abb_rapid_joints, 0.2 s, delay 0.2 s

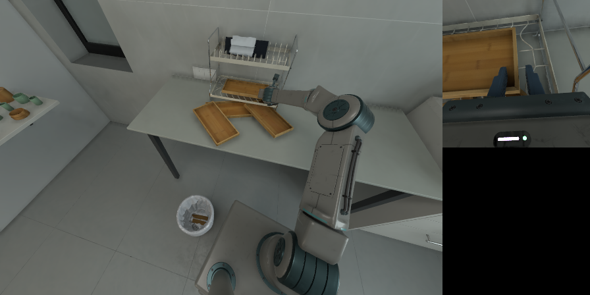R joints -3 58 42 76 67 -31 94, 800 314 869, 81 20 -55, 23 -97 -2, 30. Torso joints 414. Base. Head 29 55. Camera -13 185 1414, 50 28 -82, 48 -88 0
MoveAbsJ [-2.5,58.1,41.5,76.2,67.0,-30.8,93.6], vmax, fine, tool0;
g_MoveTo 30.2;
Set_torso [413.6];
Set_base [0.0,0.0,0.0];
Set_head [28.9,54.8];

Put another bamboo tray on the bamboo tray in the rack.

MoveAbsJ [-1.8,56.3,42.0,78.5,66.8,-31.2,94.6], vmax, fine, tool0;
Set_head [28.8,54.8];
